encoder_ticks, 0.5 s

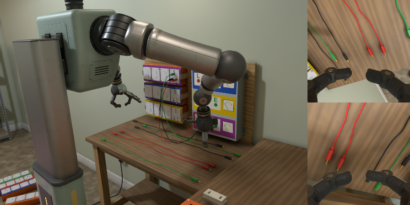R joints 58 58 -86 107 -61 -28 98, 468 -287 99, 18 4 -98, 84 52 17, 20, tips 0 -20 129, 23 102 129, 0 19 131, -23 103 129. L joints 97 58 -123 122 -59 -19 116, 443 281 185, 17 -2 -98, -83 54 -15, 21, tips 0 20 129, 23 -102 129, 0 -18 131, -23 -102 129. Torso joints 893. Base. Camera -456 -908 626, 67 69 -28, 70 -71 -6
2704,2712,1066,3261,1356,1732,3166,20,0,-20,129,23,102,129,0,19,131,-23,103,129,3148,2710,650,3438,1381,1829,3373,21,0,20,129,23,-102,129,0,-18,131,-23,-102,129,893,0,0,2048

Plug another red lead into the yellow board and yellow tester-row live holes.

2648,2731,1076,3265,1355,1720,3381,21,0,-20,129,23,103,129,0,19,131,-23,102,130,2983,2739,657,3339,1479,1787,3452,21,0,20,129,23,-102,129,0,-18,131,-23,-102,129,893,0,0,2048
